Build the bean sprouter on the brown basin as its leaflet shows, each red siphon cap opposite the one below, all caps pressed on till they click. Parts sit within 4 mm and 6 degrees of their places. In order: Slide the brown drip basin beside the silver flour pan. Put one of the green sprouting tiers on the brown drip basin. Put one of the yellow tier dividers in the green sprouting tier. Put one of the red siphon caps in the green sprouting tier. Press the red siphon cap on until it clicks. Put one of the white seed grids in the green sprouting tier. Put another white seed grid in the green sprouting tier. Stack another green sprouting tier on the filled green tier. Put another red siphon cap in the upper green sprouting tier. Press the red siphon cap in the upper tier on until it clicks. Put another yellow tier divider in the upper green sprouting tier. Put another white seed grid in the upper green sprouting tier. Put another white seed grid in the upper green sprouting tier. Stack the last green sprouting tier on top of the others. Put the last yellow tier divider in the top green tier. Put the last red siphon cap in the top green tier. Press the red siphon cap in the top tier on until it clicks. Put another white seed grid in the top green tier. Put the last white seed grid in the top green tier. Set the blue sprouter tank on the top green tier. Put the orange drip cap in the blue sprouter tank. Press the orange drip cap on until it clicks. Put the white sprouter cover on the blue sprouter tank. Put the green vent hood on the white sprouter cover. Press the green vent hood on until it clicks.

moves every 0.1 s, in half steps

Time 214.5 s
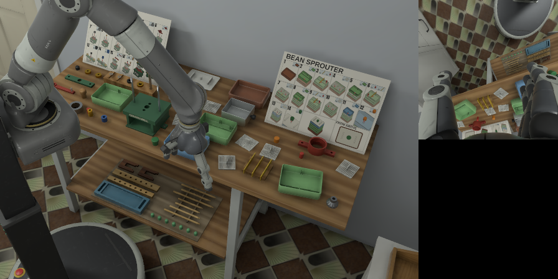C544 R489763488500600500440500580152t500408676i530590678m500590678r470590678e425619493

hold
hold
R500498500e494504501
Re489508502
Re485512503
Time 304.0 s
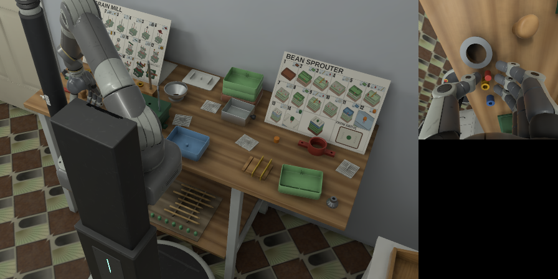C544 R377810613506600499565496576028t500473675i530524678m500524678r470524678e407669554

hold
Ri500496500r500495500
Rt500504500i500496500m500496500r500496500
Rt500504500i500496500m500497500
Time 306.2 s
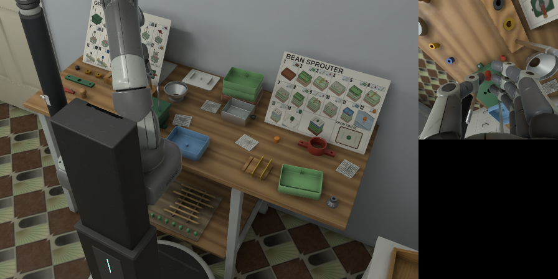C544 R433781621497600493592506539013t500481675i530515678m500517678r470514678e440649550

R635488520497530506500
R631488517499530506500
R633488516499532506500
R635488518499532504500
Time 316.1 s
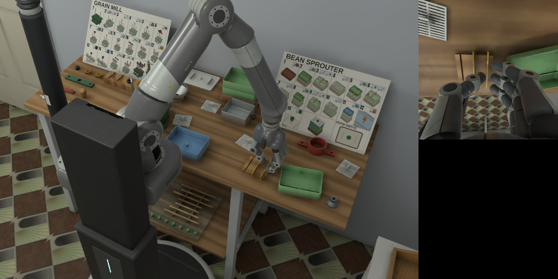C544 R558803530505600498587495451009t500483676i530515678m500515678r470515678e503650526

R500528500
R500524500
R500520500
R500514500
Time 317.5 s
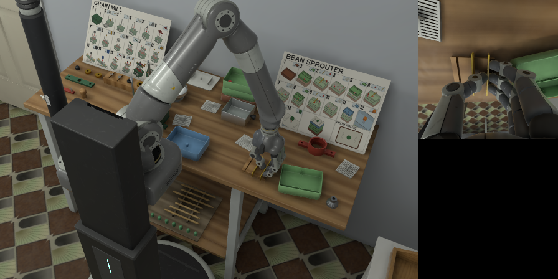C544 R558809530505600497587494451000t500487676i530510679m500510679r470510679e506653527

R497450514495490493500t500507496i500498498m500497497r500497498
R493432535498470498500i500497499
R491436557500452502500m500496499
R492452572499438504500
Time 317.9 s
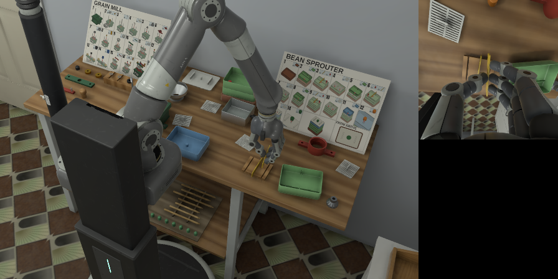C544 R557796537509600498595491471000t500488675i530511678m500510678r470510678e496645526

R490468582499430504500t500506498i500496499
R489474586499428504500
R488476583499430504500
R488476581499430504500
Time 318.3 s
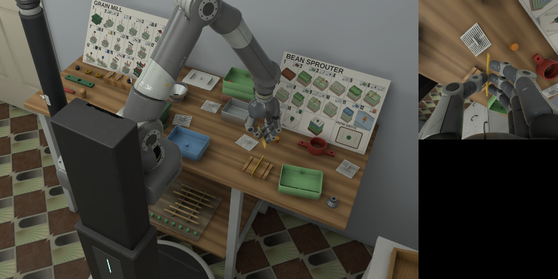C544 R554789556506600501597494525000t500488675i530510678m500510678r470510678e494644526

R490478584499430504500
R490478584499430504500
R488478583499430504500
R488476583499430504500
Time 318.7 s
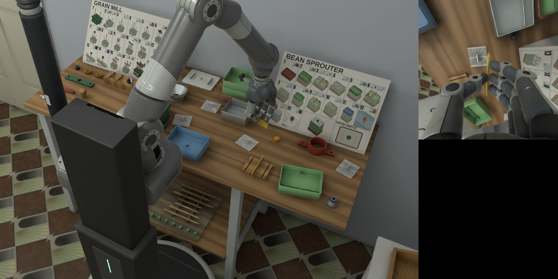C544 R551784575503600502569497572000t500488675i530510678m500510678r470510678e495646527

R489476586498428502500
R489478586498430502500
R487478585498430502500
R488478583498428502500
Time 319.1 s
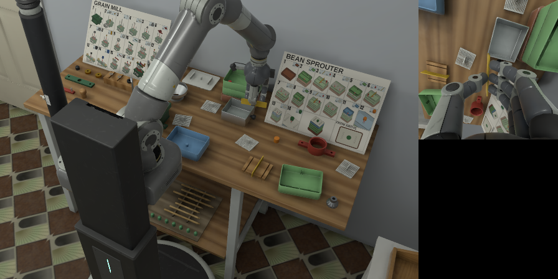C544 R548779591501600501528499596000t500488675i530510678m500510678r470510678e498650532

R488478583498430502500
R487476585498430500500
R487480585498430500500
R488488583498428500500
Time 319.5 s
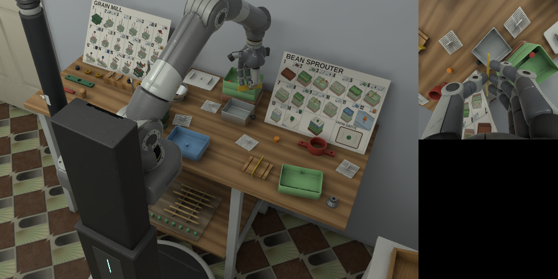C544 R545774610500600499473501596000t500488675i530510678m500510678r470510678e500657539

R490496584498428498500
R487500585498428498500
R488508581498432498500
R490518573498438498500
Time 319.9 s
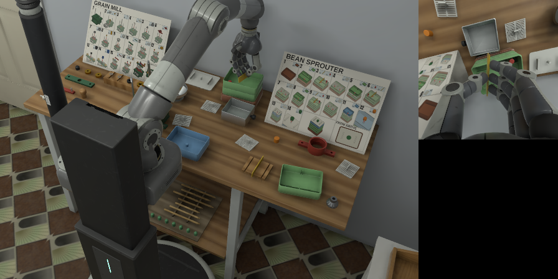C544 R542774631502600497422504563000t500488675i530510678m500510678r470510678e502669549

R493528558498452498500
R493534537500468498500
R497528518502482498500
R498516508502492498500
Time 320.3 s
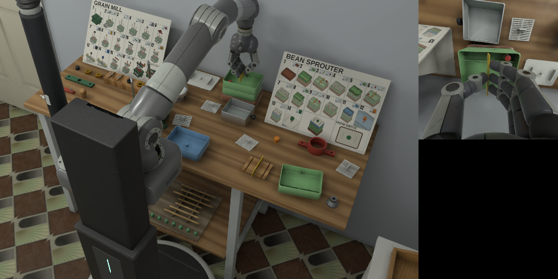C544 R541780640504600497408505539000t500488675i530510678m500510678r470510678e502678556

R502506502
hold
R500500500
hold
hold
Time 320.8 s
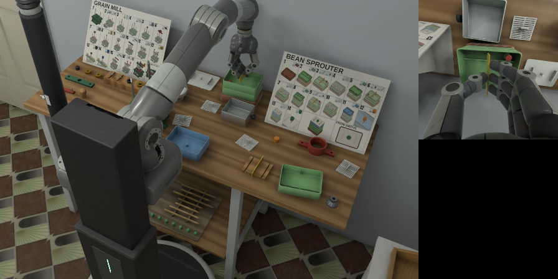C544 R541781640505600498408505538000t500488675i530510678m500510678r470510678e502679556

R500500498502500502500
R502498498501502504500
R502504498
R498514500500500502500
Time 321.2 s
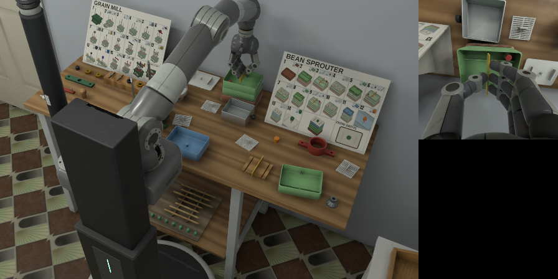C544 R541781640503600498408503539000t500488675i530510678m500510678r470510678e503679556

R498518500
R500516500
R502512500
R500508500
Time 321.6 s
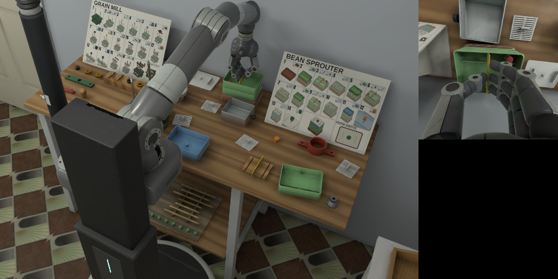C544 R541785640502600498408503539000t500488675i530510678m500510678r470510678e504681556

R496504501
R493504503
R500504500504500509500
R507506497507500518500
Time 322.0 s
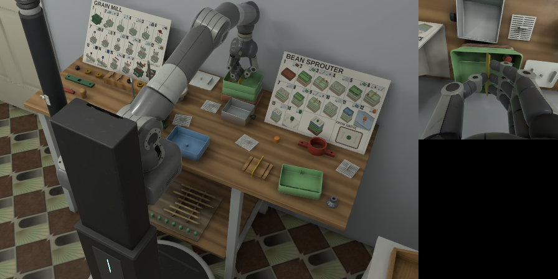C544 R540786641500600499408500539000t500488675i530510678m500510678r470510678e505681556

R511508494507500518500
R509510496508500514500
hold
hold
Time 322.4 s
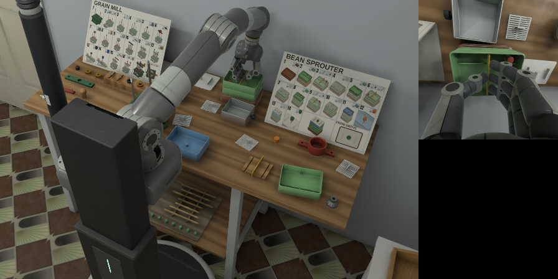C544 R542787640490599504408489539000t500488675i530510678m500510678r470510678e510684553

hold
R500506500
R500512500
R500512500
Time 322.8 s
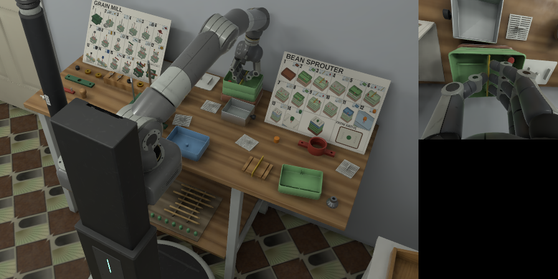C544 R542789640490599504408489539000t500488675i530510678m500510678r470510678e510685554

R500508500
R500506500
R500504500i500496498
hold
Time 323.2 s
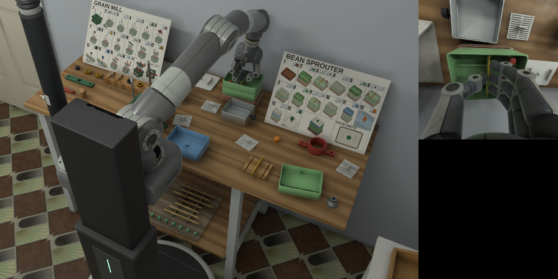C544 R542790640490599504408489539000t500488675i530510678m500510678r470510678e510686554

hold
Rt500503499i500498499m500498499r500499500
Rt500501500i500500501m500500501r500499500
Rt500498500i500502500m500502500r500502500
Rt500497500i500503500m500503500r500503500
Rt500496500i500503500m500503500r500504500
Ri500503500m500503500
Rm500503500
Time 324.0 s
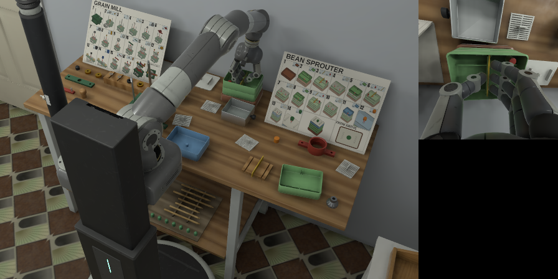C544 R542790640490599504408489539007t500484676i530514678m500514679r470514678e510686554

Ri500502500
R500496500
R500488500
R500478500
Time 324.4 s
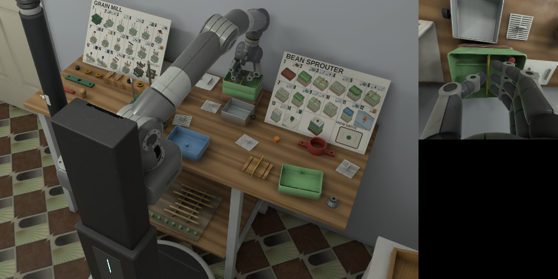C544 R542788640490599504408489539009t500483676i530515678m500515678r470515678e510685554

R500470500
R500468500
R500470498
R500478500
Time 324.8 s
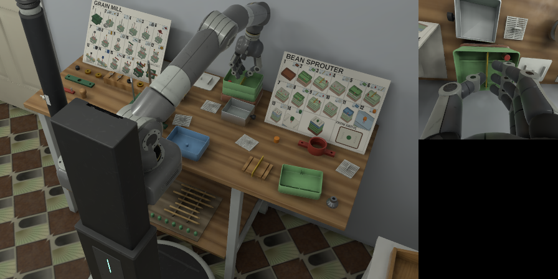C544 R542782640490599504408489539009t500483676i530515678m500515678r470515678e509682553

Rt500499500
R500500500
hold
hold
R499480484500512500500t500498500i500501500m500501500r500502500
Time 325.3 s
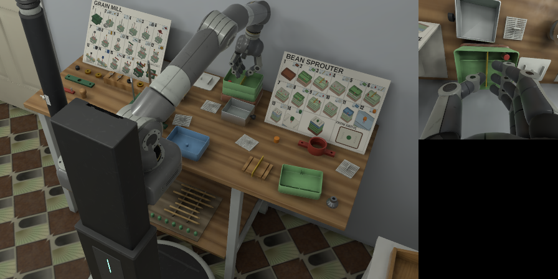C544 R542781640490599504408489539010t500483676i530515678m500515678r470515678e509681552

R499462465500526500500
R499464443500542500500t500499500
R498480424500556500500i500501500
R500496414500564500500
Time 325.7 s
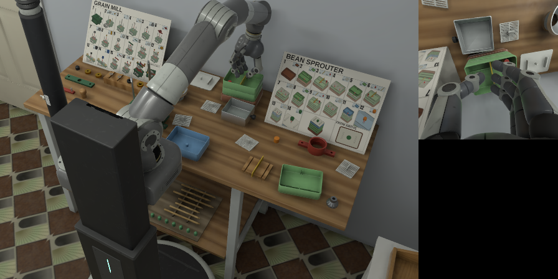C544 R542775628492599507425490565012t500481676i530516678m500516678r470517678e507666543

R499502410498568500500
R499510412498566502500
R498520414498566502500
R498530414498566500500
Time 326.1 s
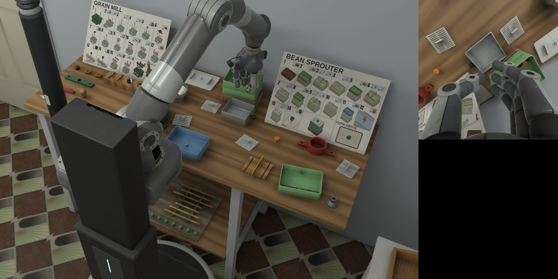C544 R542778609496599509467490594012t500481676i530517678m500516678r470517678e502653532

R498536414498564500500
R498540416498564500500
R500540416498564500500
R498540416500564500500
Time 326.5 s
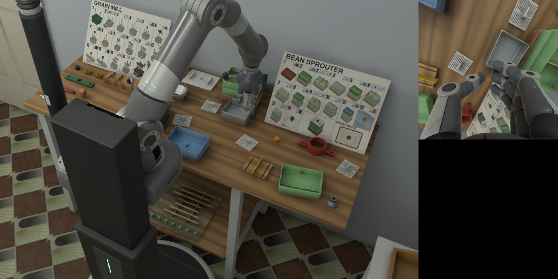C544 R542786590501600509517491598012t500481676i530517678m500516678r470517678e498648528

R498544416500564500500
R498548424498556500500
R500552439498546502500
R498552459498532502500
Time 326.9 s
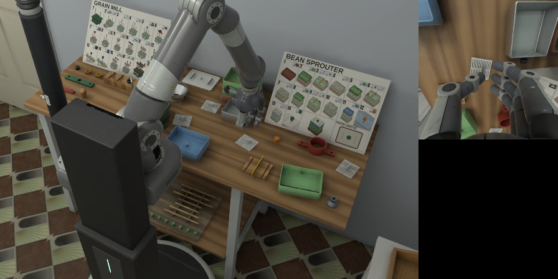C544 R542797573505600508557491582012t500481676i530517678m500516678r470517678e497648528

R499546475498520500500
R500526488
hold
R500500500500500500500
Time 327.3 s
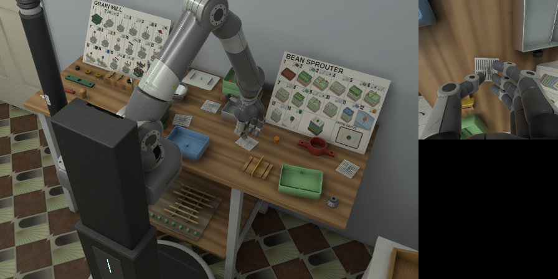C544 R542803570505600506564492576012t500481676i530517678m500516678r470517678e499650531

hold
hold
hold
R498510500
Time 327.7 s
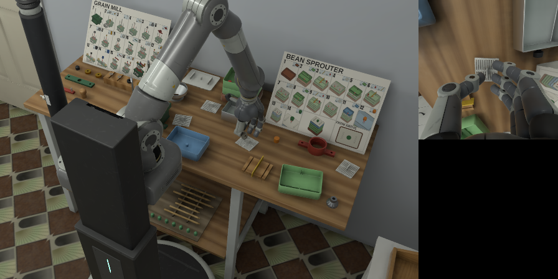C544 R542803570505600506564492576012t500481676i530517678m500516678r470517678e499650531

R498524502
R500528502
R500524500
R500518498
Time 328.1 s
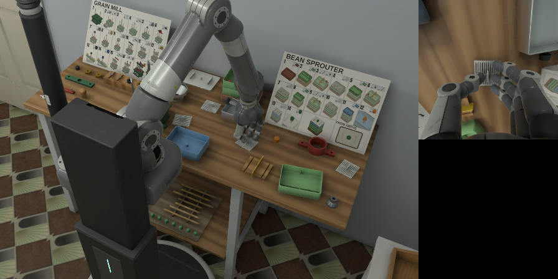C544 R542809570505600506564492576012t500481676i530517678m500516678r470517678e502654533

R500514500
hold
hold
hold
